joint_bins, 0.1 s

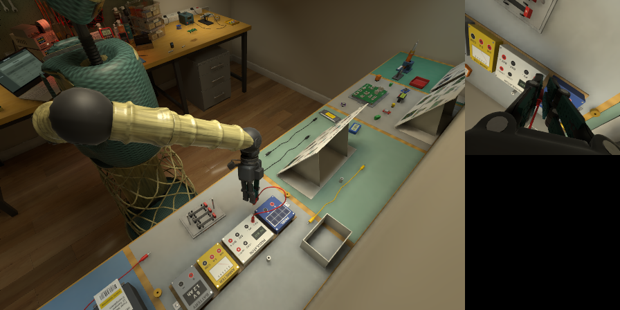R joints 121 1 53 100 101 67 -99, 698 127 125, 27 -25 -93, -10 96 -28, 11. Torso joints 614. Base. Camera 1012 -269 893, -49 48 -73, 73 68 -3

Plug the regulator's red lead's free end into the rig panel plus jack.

126 125 129 125 122 121 141 0 128 128 128 128
